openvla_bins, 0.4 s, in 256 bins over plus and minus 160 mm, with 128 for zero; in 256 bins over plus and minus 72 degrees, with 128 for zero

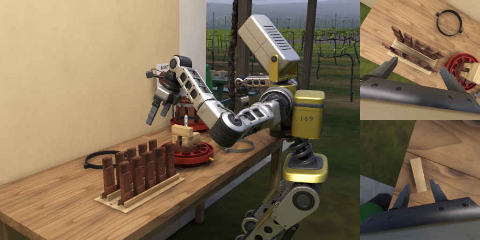R 413 -34 2132, 26 94 23, -6 25 -97, 50. L -82 -11 1254, -40 83 39, 37 -25 90, 110. Base. Camera 598, -1 -97 -26

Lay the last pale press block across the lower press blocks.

127 142 132 128 129 128 116 128 128 128 128 128 128 255 128 128 128
